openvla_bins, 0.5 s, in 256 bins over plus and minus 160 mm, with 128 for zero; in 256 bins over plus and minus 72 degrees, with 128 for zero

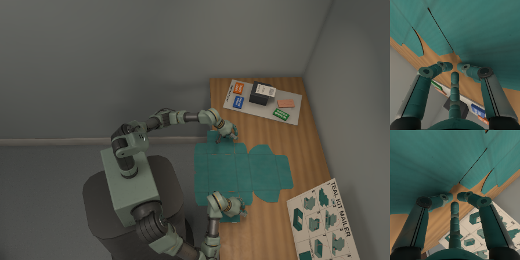R 235 396 1532, 60 33 73, 77 -49 -41, 11, tips 0 -13 146, 12 7 146, -12 7 146. L 229 36 1780, 61 44 65, -79 36 49, 11, tips 0 13 147, 12 -7 147, -12 -7 147. Base. Camera 2356, 0 -57 -82

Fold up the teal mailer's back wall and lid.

162 112 115 138 112 87 22 128 128 128 128 128 128 128 128 128 99 164 74 104 127 144 134 128 154 128 150 115 128 106 115 128 128 128 128
